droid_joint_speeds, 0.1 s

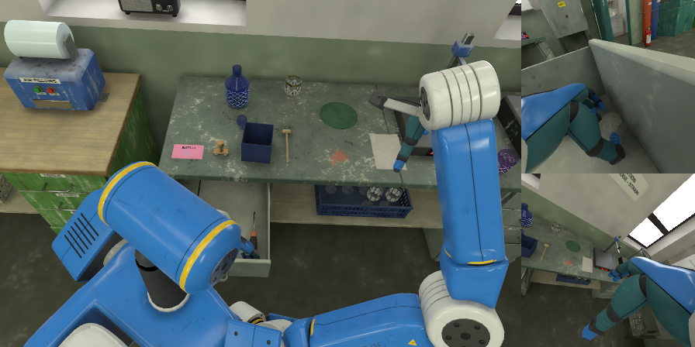R joints 121 72 -51 82 94 -115 40, 472 -241 855, 0 0 -100, 100 0 0, 96, tips 15 -12 123, 21 106 124, 4 106 125. L joints 37 43 -85 83 112 -25 -42, 380 66 10, -38 -22 -90, -50 87 0, 32, tips 16 -14 109, 15 -79 109, 6 -43 74. Torso joints 668. Base. Camera -35 -234 1317, 51 31 -81, 57 -82 5

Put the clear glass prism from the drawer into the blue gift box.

[0.00, 0.00, 0.00, 0.00, 0.00, 0.00, 0.00, 0.00, 0.000, 0.000, 0.000, 0.000, 0.000, 0.000, 0.000, 0.000, 0.000, 0.00, -0.01, 0.00, -0.01, -0.01, 0.00, 0.02, 0.66, 0.000, 0.000, 0.000, 0.000, 0.000, 0.000, 0.000, 0.000, 0.000, 0.000, 0.000, 0.000, 0.00]
